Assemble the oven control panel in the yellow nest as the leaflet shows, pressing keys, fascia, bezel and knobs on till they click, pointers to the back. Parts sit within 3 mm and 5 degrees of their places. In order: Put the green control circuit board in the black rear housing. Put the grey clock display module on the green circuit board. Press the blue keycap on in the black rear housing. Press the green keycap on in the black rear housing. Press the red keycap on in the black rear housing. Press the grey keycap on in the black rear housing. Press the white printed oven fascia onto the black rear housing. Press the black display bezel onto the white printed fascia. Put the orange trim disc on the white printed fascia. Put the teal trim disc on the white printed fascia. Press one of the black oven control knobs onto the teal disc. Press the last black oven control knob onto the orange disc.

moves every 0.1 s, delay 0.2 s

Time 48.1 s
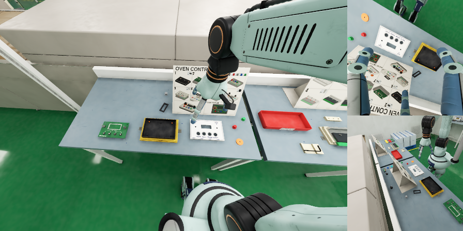C559 R533595318500600501401500513142t500418647i571541647m429541647e556505239

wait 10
B501501504
B505502514
B509505528
B514508542
B518510553
B521512563
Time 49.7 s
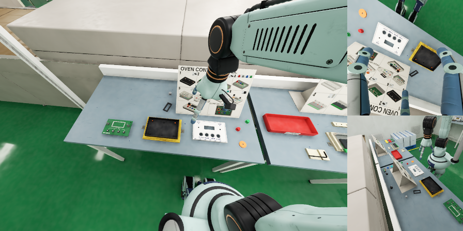C559 R533595318500600501401500513142t500418647i571541647m429541647e556505238

B522514570
B524514574
B524514573
B524514573
B522513568
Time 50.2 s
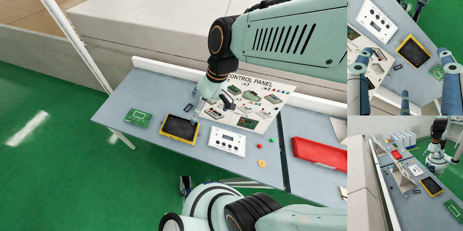C559 R533595318500600501401500513142t500418647i571541647m429541647e557505237

B519512560
B516510550
B513507540
B508504526
B504502512
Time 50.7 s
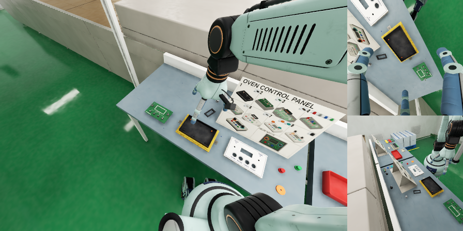C559 R533595318500600501401500513142t500418647i571541647m429541647e556505238

hold
hold
hold
hold
hold
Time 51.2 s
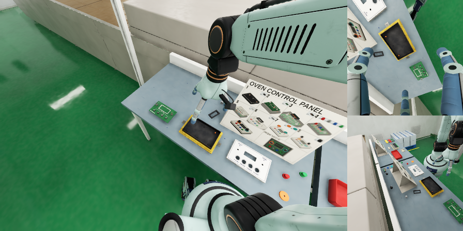C559 R533595318500600501401500513142t500418647i571541647m429541647e556505239

hold
R492506508500513500500t500509500i492495500m508495500
R483513516500527500500t500512500i490494500m510494500
R477523522500535500500t500511500i491495500m509495500
R476530524500538500500t500508499i491495499m509495499
R476533523500539500500t500506500i491495500m509495500
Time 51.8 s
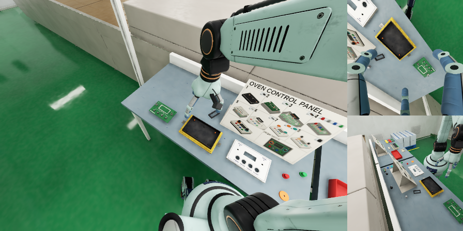C559 R528599323500600501408500538127t500428647i562536647m438536647e554506244

R476534523500540500500t500505500i491495500m509495500
R476534524501540500500t500506500i490494500m510494500
R476535524501540501500t500507500i490494500m510494500
R476534523501539501500t500508500i490494500m510494500
R476534524501540500500t500508500i490494498m510494498
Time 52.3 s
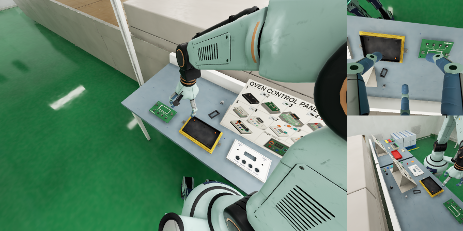C559 R515617336501600500458501591100t500438647i549528647m451528647e546512264

R476533524501539500500t500508500i490494494m510494494
R475535524501539500500t500508500i490494490m510494490
R476534523501539500500t500508500i495497494m505497494
R476534523501539500500t500512494i496498495m503498495
R478531522501536501500t500512491
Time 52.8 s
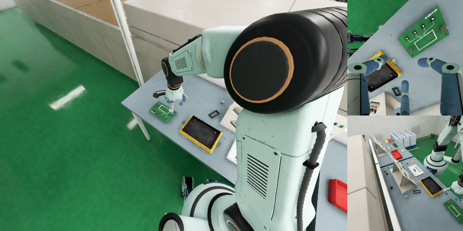C559 R501635349501600500530500595066t500451647i532518639m468518639e535524282

R481527519501532501500t500509495i495498497m505497497
R487519514501523500500t500509500i487493494m513493494
R492512509501514500500t500499500i501501500m500501500
R496505504501506501500t500502497i501500501m499501501
Rt500498496i507504503m493504503
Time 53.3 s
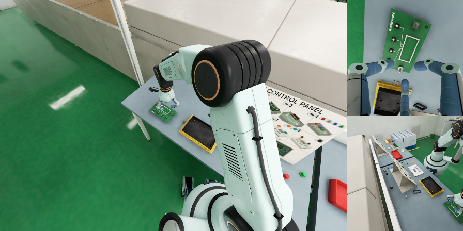C559 R492649358501600499576500565042t500467641i523514634m476513634e527538295

R500500500500500500500t500500497i504502501m496502501
hold
hold
R500515501
R500529502
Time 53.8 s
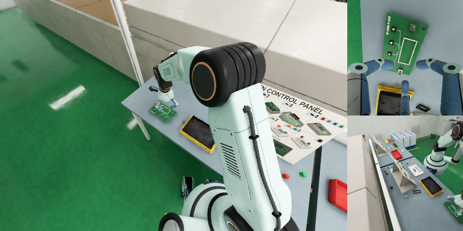C559 R491650359500600500578500562053t500465636i530517636m470517636e526539296

R500532503
R500527502
R500519500
R500512500
R500506500
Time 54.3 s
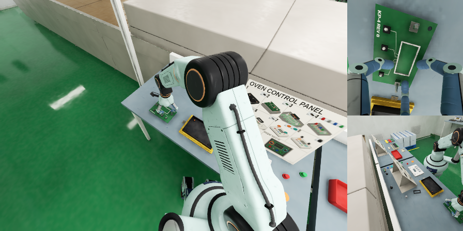C559 R491663360500600500578500562054t500465636i530517636m470517636e524546300

Rt500512497i490494497m510494497
Rt500513497m511494497
Ri491495498
Rt500494501i503501500m503498499
Rt500496500i496496497m504497497
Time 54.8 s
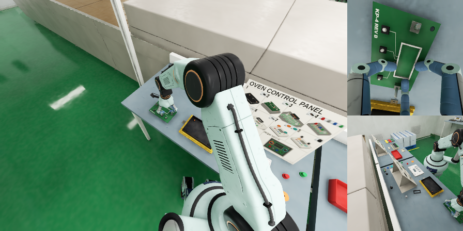C559 R491665360500600500578500562041t500472634i526516634m477514634e523547301

Rt500499499i493494496m507496496
Ri492495497m506497497
Rt500502500i495496498
R500500500t500502500m505498498
R500498500
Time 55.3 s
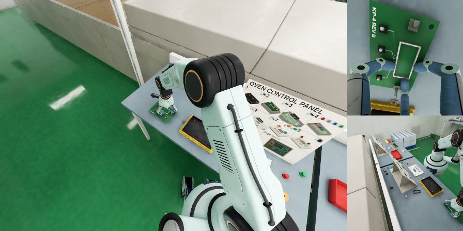C559 R491665360500600500579500562039t500469633i523515632m478512632e523547301

R500493500
R500488499t500505497i497495498m503498499
R500484499m501498499
R500480500i497495498m500498500
R500482501t500504497i497494498
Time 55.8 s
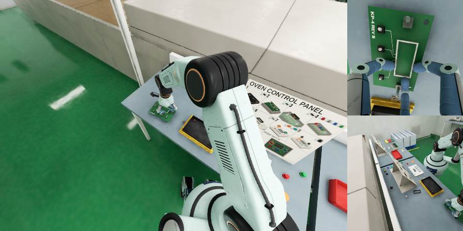C559 R491662360500600500578500562037t500469634i522514632m481511631e524546300

hold
R500498500i498494498
hold
hold
R511494491500501501500
R524490483500502501500
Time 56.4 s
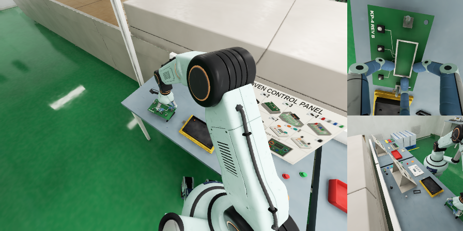C559 R491656360500600500578500562037t500468633i522513632m481509631e525543298

R534492477499502501500
R539497473499502502500
R540499472499503502500
R541500471499503502500
R541500471499502501500
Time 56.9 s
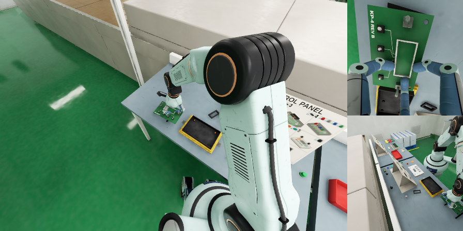C559 R504653351498600500580502560037t500468633i522513632m481509631e533533292

R540500472498502501500
R540500472498503501500
R540500472499503502500
R539500473499502501500
R536500475499502501500
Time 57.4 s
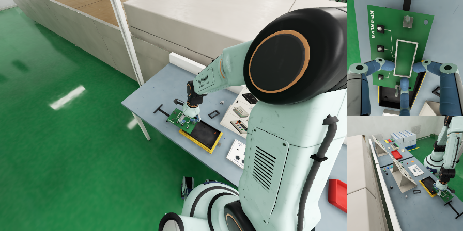C559 R526654335495600498583506556037t500468633i522513632m481509631e545523284

R526500481
R516500489499501500500
R507500495
hold
hold
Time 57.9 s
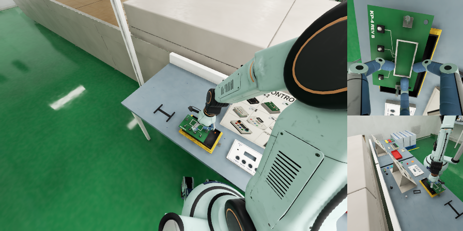C559 R542654324492600498584508553037t500468633i522513632m481509631e552519278

hold
R510504498
R519508497499500501500
R521508496499501501500
R518508497
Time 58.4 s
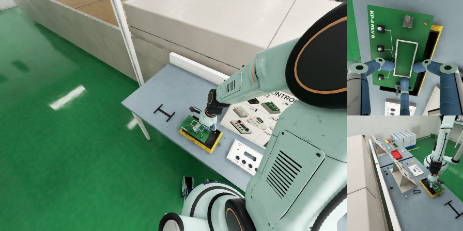C559 R544654323493600497585508553037t500468633i522513632m481509631e553519278

R511507498
R504507499
R500507500
R499507500
R500506500
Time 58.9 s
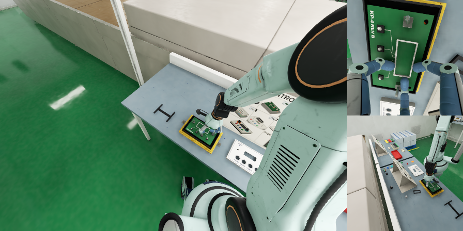C559 R552659322492600496585509552037t500468633i522513632m481509631e557521281

R500506500
hold
hold
hold
hold
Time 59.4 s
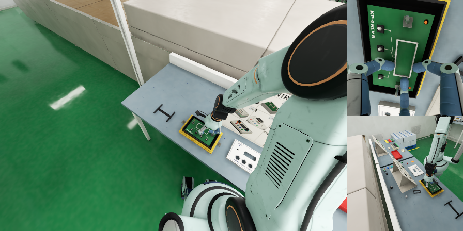C559 R552661322492600497585508552037t500468633i522513632m481509631e556522283

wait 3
R499503500499499500500
R499503501
hold
R500502501
R499502501
hold
R499502500
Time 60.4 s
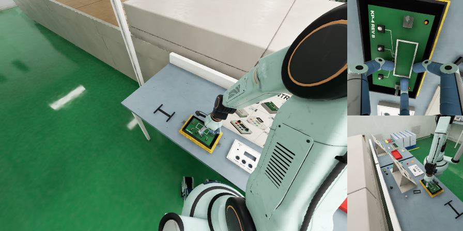C559 R552662322492600498585508553037t500468633i522513632m481509632e556522283

R499502499
hold
R500502500t500506497i498495499m500499500
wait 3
R499502500
hold
R500502501
hold
R499503501
hold
R499502500
hold
hold
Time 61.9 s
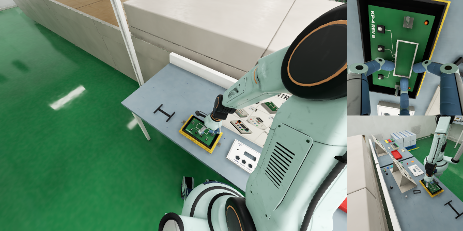C559 R551662322492600498584508553037t500468633i522513632m481509632e556522283

R500502500
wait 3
R499502500499499501500
hold
R500502501
hold
R499502501
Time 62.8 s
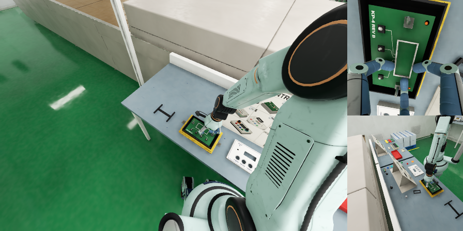C559 R552662322491600498584508554037t500468633i521513632m480509632e557522283

hold
R498502500
R499502499
hold
R500503499t500503500i493496498m508498497
hold
R499502499
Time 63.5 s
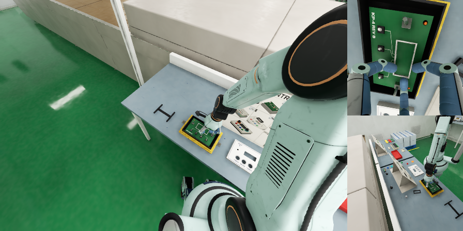C559 R551662322491600498584508554032t500473630i521512631m480509632e557522283

hold
hold
R500500500500500500500
hold
Rm507499497
hold
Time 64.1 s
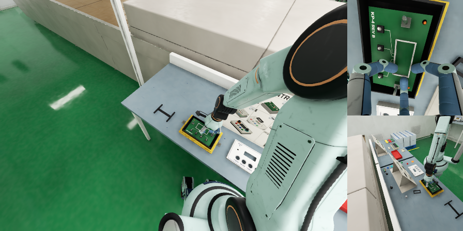C559 R552661322491600499584508553029t500475631i518511632m481508632e557522283

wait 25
R500500500500500500500
hold
R499500500
hold
hold
Rt500499500i499498499m504500498
Rt500497500i504501500m498503499
Rt500496501i508503501m493506500
Rt500496502i509504502m492506501
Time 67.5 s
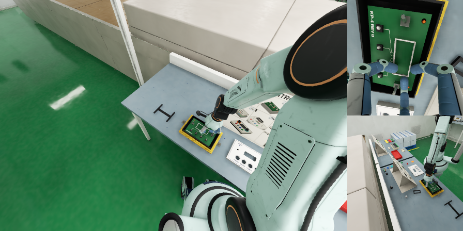C559 R552661322491600499584508553027t500475631i517511631m482508632e557522283

Ri506503501
Ri504503501
R500497500i503502501
R499491500i503502501
R499483500500497498500i501501500
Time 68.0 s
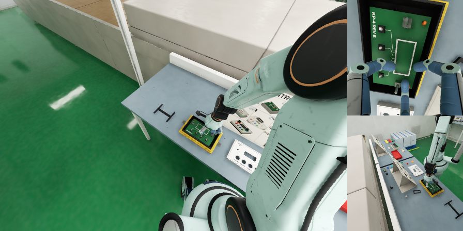C559 R552661322491600499584508553042t500470633i525514632m475515633e557522283

R499476500501495495500
R499475500501494494500i499500500
R499477500501494495500
R500485501501496497500
R501494500500498498500
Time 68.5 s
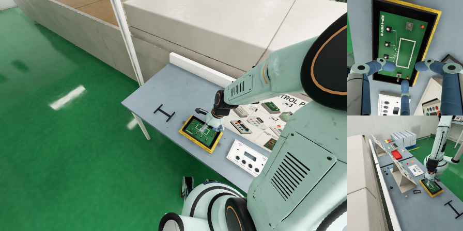C559 R552652322497600499581503559045t500470633i527516633m474515633e555517275

hold
hold
hold
Rt500497503i503501503m497502503
Rt500485510i514508511m486508511
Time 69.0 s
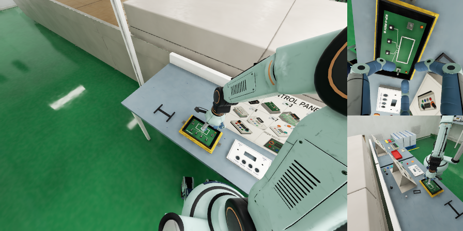C559 R552648322500600500579500562044t500470633i526515633m474515633e554515271

Rt500467515i530517515m469518515
Rt500457510i535520511m465520511
Rt500467503i530517503m470517503
Rt500480498i518510498m483510498
Rm492505498
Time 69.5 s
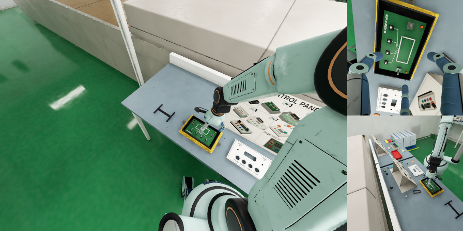C559 R552648322500600500579500562121t500431649i559534649m441534649e554515271

hold
hold
hold
hold
R499499500
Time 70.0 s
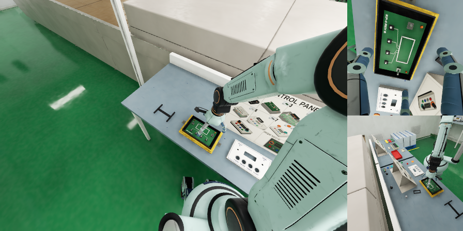C559 R552648322500600500579500562142t500418646i571541647m429541647e554515271

R499498500
R500497501e500496501
R500496501e500494503
R500496501e500493503
R500497500e500495502
R500496499e500495501
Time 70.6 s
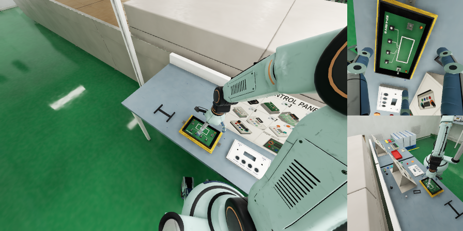C559 R552647323500600500579500562142t500418646i571541647m429541647e554515272

R500496499e500495500
R500496500e500496501
Re500497501
R500498500
R500499499
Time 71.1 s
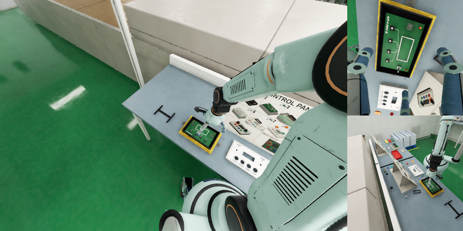C559 R552648323500600500579500562142t500418646i571541647m429541647e554514272

hold
hold
hold
R502480501500501500500t500508500i493496500m507496500
R505458501500503500500t500513500i489494500m510494500
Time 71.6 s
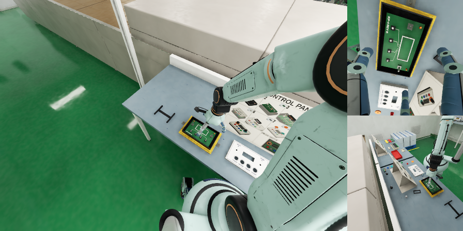C559 R552648323500600500579500562142t500418646i571541647m429541647e554514272

R513446501500508500500t500512500i490494500m510494500
R521445503500513500500t500508500i491495500m509495500
R532447506499519500500t500506500i490494500m509495500
R541452507499524500500t500505500i490494500m509495500
R548460508499529500500t500505500i490495500m509495500
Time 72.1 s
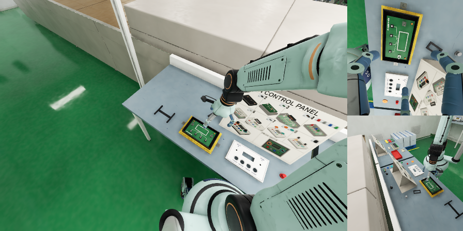C559 R557627323500600501585500553120t500432647i559534647m441534647e556508257

R553466509500533500500t500506500i490495500m509494500
R556473510499534499500t500508500i490494500m510494500
R559477510499535499500t500509500i490494500m510494500
R561481510499537499500t500509500i490494500m510494500
R563483510499538499500t500508500i496497500m504498500
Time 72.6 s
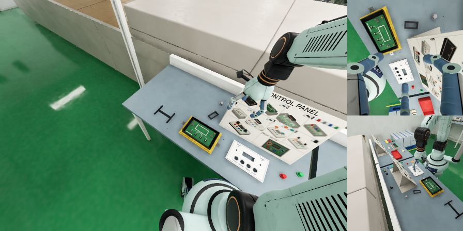C559 R583606327499600500600501501091t500441647i544525647m455526647e559507252

R563484510500538499500t500508500i496498500m505498500
R563485510500537498500t500511500m504498500
R563486510499538499500t500507499i488493497m512493497
R561487510499537499500t500504500i499499500m502499500
R552494509500531499500t500508499i491495498m509495498
